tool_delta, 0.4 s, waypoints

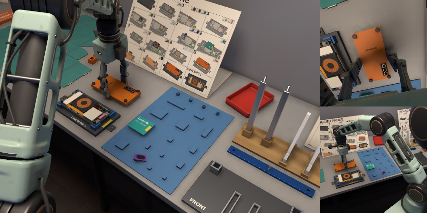R -147 636 786, 0 100 0, 61 1 79, 77. Base. Camera 671, 1 68 73, 100 -1 0

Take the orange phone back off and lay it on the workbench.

R501502513499501500489 B500500500
